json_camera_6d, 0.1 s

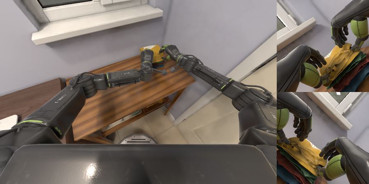R 169 -265 674, -34 -16 93, -43 -85 -31, 26, tips 15 26 124, 21 67 125, 4 67 125, -12 68 121, -28 69 109. L 72 -236 659, 3 -22 98, -12 97 22, 25, tips 15 -27 124, 21 -67 125, 4 -67 125, -12 -68 122, -28 -69 109. Base. Head 0 57. Camera 521, 0 -54 -84
{"right": {"position": [0.169, -0.265, 0.674], "rotation": [-0.837, 0.500, -0.222, -0.427, -0.851, -0.307], "gripper": 0.026, "thumb": [0.015, 0.026, 0.124], "index": [0.021, 0.067, 0.125], "middle": [0.004, 0.067, 0.125], "ring": [-0.012, 0.068, 0.121], "little": [-0.028, 0.069, 0.109]}, "left": {"position": [0.072, -0.236, 0.659], "rotation": [0.993, 0.119, -0.002, -0.115, 0.969, 0.220], "gripper": 0.025, "thumb": [0.015, -0.027, 0.124], "index": [0.021, -0.067, 0.125], "middle": [0.004, -0.067, 0.125], "ring": [-0.012, -0.068, 0.122], "little": [-0.028, -0.069, 0.109]}, "base": [0.000, 0.000, 0.000], "head": [0.001, 1.002]}

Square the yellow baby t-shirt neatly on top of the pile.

{"right": {"position": [0.168, -0.267, 0.674], "rotation": [-0.838, 0.500, -0.221, -0.427, -0.851, -0.306], "gripper": 0.026, "thumb": [0.015, 0.026, 0.125], "index": [0.021, 0.067, 0.125], "middle": [0.004, 0.067, 0.125], "ring": [-0.012, 0.068, 0.121], "little": [-0.028, 0.070, 0.109]}, "left": {"position": [0.070, -0.237, 0.662], "rotation": [0.993, 0.118, -0.001, -0.115, 0.969, 0.220], "gripper": 0.026, "thumb": [0.015, -0.026, 0.125], "index": [0.021, -0.067, 0.125], "middle": [0.004, -0.067, 0.125], "ring": [-0.012, -0.068, 0.122], "little": [-0.028, -0.070, 0.109]}, "base": [0.000, 0.000, 0.000], "head": [0.001, 1.001]}
